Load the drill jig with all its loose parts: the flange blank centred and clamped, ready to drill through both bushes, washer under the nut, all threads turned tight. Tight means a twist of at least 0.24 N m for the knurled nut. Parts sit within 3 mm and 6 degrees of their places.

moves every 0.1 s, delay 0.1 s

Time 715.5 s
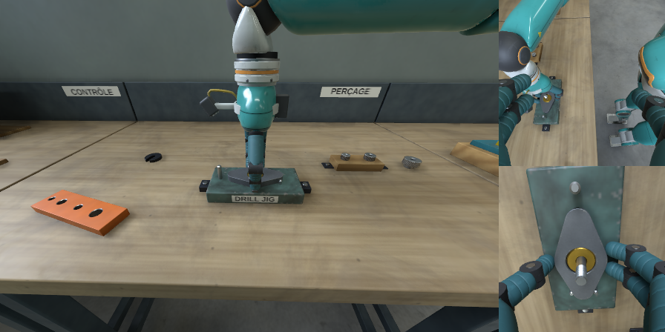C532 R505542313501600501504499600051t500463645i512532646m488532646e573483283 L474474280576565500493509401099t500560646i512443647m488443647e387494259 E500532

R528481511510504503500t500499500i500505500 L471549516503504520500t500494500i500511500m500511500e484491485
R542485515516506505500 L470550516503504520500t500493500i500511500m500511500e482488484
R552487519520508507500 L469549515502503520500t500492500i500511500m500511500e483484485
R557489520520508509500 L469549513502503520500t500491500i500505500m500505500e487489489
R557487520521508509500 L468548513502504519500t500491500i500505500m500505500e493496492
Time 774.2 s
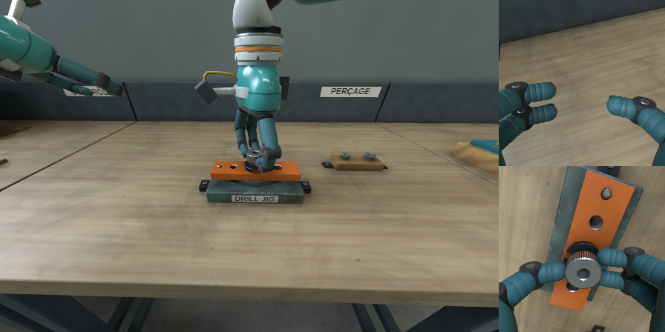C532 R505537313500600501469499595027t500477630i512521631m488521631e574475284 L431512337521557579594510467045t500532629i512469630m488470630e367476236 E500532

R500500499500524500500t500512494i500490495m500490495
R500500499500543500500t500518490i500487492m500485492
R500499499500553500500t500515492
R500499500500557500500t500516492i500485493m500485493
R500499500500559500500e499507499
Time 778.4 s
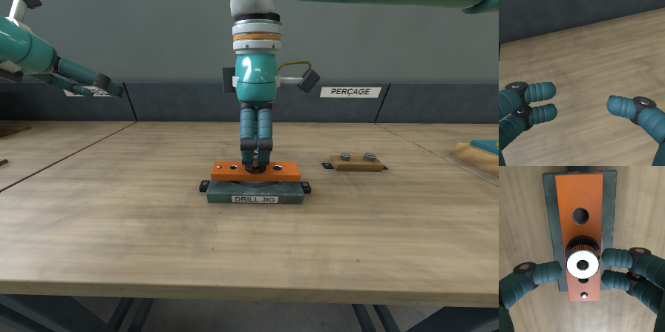C532 R505534313501600500498500400035t500473630i512525630m488526630e572482283 L431512337521557579594510467045t500532629i512469630m488470630e367476236 E500532

hold
hold
hold
R500501500
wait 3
Rt500506500i500495500m500495500
hold
hold
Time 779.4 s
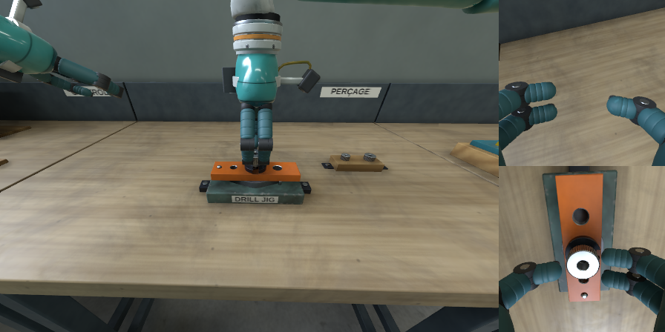C532 R505534313501600500498500400031t500475630i512523630m488524630e572482283 L431512337521557579594510467045t500532629i512469630m488470630e367476236 E500532

Rt500503500i500495500m500495500
Ri500495500m500496500
Rt500502499i500500501m500496500
Rt500501498i500498499m500498499
Rt500508495i500492496m500493496
Rt500512493i500489494m500490495
R500500501
R500501501t500513493i500488494m500489495
R500503501500501500500t500514493i500487494m500488495
R500506501500503500500t500515491i500485493m500486493
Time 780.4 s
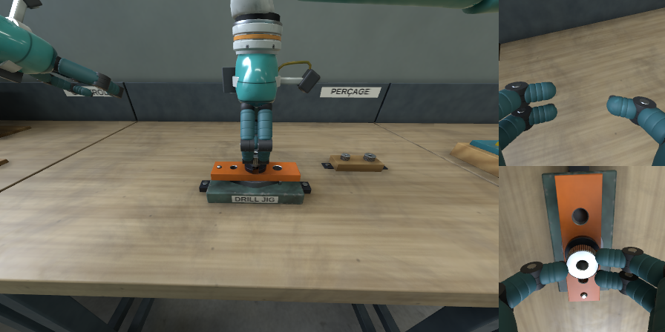C532 R505534313501600500498500400024t500479629i512520631m488519630e572482283 L431512337521557579594510467045t500532629i512469630m488470630e367476236 E500532

R500508501500506500500t500517490i500484492m500485492
R500510501500508500500t500518490i500483492m500484492
R500512501500510500500
R500513501500512500500
R500513501499514499500
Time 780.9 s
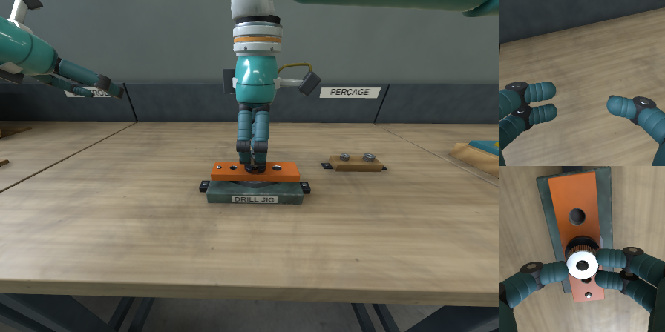C531 R501534317500600501487501401024t500479629i512520630m488519630e569482286 L427512340522557579594510467045t500532629i512469630m488470630e363476240 E500532

R500513501499515499500
R500513501499515500500
R500512501500515500500
R500512501500515499500
R500512501499512499500
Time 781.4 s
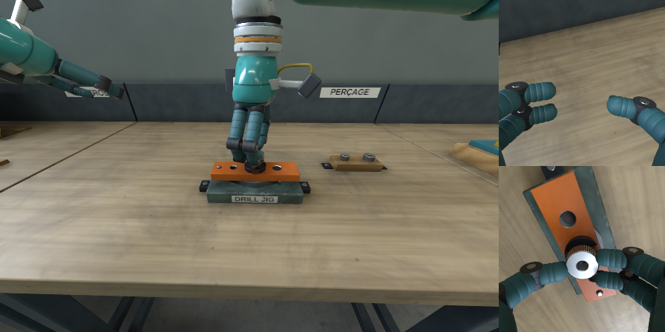C531 R501534317500600501463501407024t500479629i512520630m488519630e569483286 L427512340522558579594510467045t500532629i512469630m488470630e363476240 E500532

R500512501499507500500
hold
hold
R500512501499506499500
R500512501499511500500
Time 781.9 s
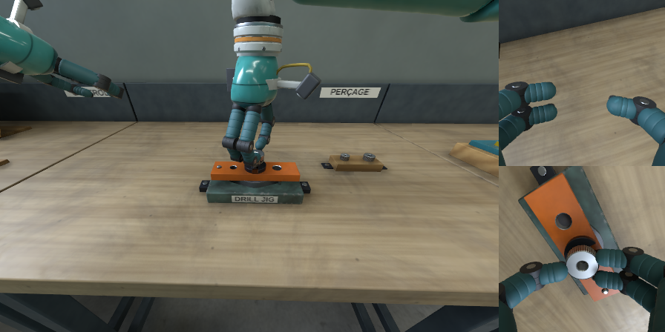C531 R501534317500600501454501411024t500479629i512520630m488519630e569484286 L427512340522558579594510467045t500532629i512469630m488470630e363476240 E500532

R500512501499512500500
R500512500499511500500
R501512500500508499500
hold
hold
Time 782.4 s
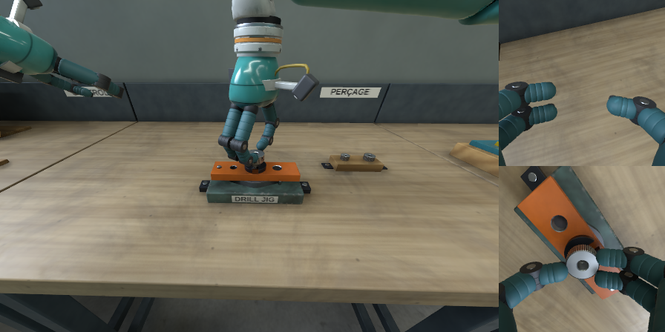C531 R501535317500600502441501419024t500479628i512521630m488519630e568484286 L427512340522557579594510467045t500532629i512469630m488470630e363476240 E500532

R501502500t500514494i500487495m500488495
R502493500t500505499i500495499m500496499
R509487503499501500500t500499500i500501500m500501500
R518482507500499501500t500497499i500502499m500502499
R533487512500496501500t500493500i500505499m500505499
